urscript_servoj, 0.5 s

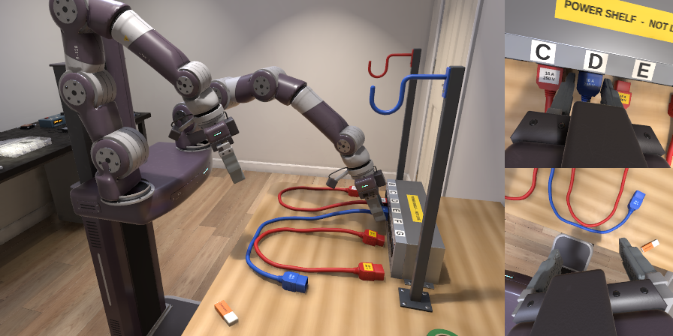R joints -7 -19 13 135 14 33 -34, 325 -130 235, 30 17 -94, 50 -87 1, 94. L joints -13 59 5 63 -13 29 23, 673 69 57, 42 1 -91, 1 -100 -1, 44. Torso joints 633. Base. Camera 604 -839 540, -29 88 -37, 95 30 -3
servoj([-0.1140, -0.3325, 0.2199, 2.3611, 0.2417, 0.5790, -0.5924]) # right
rq_move(0) # right
servoj([-0.2320, 1.0289, 0.0915, 1.0970, -0.2215, 0.5079, 0.4083]) # left
rq_move(136) # left
set_torso([0.633])
set_base([0.000, 0.000, 0.0000])

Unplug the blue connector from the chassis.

servoj([-0.1134, -0.3325, 0.2200, 2.3611, 0.2426, 0.5795, -0.5938]) # right
servoj([-0.2310, 1.0279, 0.0942, 1.0995, -0.2215, 0.4983, 0.4087]) # left
rq_move(254) # left
